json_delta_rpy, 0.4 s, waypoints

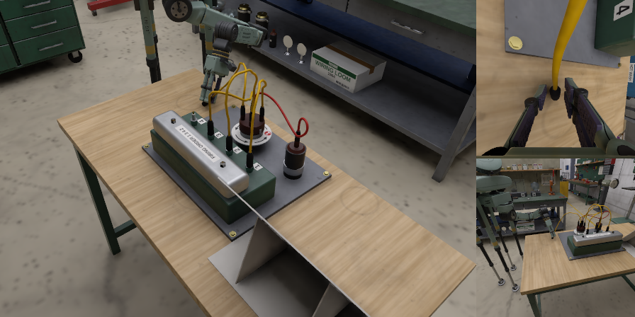R 620 80 37, 47 -33 -82, 44 -72 54, 32. Base. Camera 1867 -32 864, -73 13 -67, 17 99 1

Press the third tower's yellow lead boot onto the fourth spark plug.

{"arm": {"grip": 0.00}, "base": {"forward": 0.0, "left": 0.2, "turn_left": 0.0}}
